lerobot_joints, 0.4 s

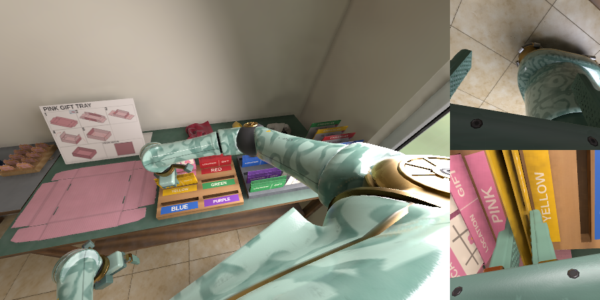R joints 68 10 -88 76 85 -102 32, 499 -42 886, 17 -12 -98, -91 36 -21, 13. L joints 1 5 -1 95 41 -111 38, 346 264 736, 0 0 -100, 0 -100 0, 110. Torso joints 398. Base. Head -32 48. Camera 113 -42 1434, 57 -35 -74, -53 -85 0
{"right_j1.pos": 68.2, "right_j2.pos": 10.0, "right_j3.pos": -87.6, "right_j4.pos": 75.9, "right_j5.pos": 85.2, "right_j6.pos": -102.1, "right_j7.pos": 32.1, "right_grip.pos": 11, "left_j1.pos": 0.8, "left_j2.pos": 5.3, "left_j3.pos": -1.2, "left_j4.pos": 94.9, "left_j5.pos": 41.3, "left_j6.pos": -111.1, "left_j7.pos": 37.8, "left_grip.pos": 100, "t1.pos": 398.5, "forward.pos": 0.0, "left.pos": 0.0, "turn_left.pos": 0.0, "pan.pos": -32.0, "tilt.pos": 48.0}

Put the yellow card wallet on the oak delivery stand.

{"right_j1.pos": 67.1, "right_j2.pos": 9.4, "right_j3.pos": -84.3, "right_j4.pos": 69.0, "right_j5.pos": 89.0, "right_j6.pos": -99.0, "right_j7.pos": 23.1, "right_grip.pos": 9, "left_j1.pos": 0.8, "left_j2.pos": 5.3, "left_j3.pos": -1.2, "left_j4.pos": 94.9, "left_j5.pos": 41.3, "left_j6.pos": -111.1, "left_j7.pos": 37.8, "left_grip.pos": 100, "t1.pos": 398.5, "forward.pos": -0.1, "left.pos": -0.1, "turn_left.pos": 0.0, "pan.pos": -32.0, "tilt.pos": 48.0}
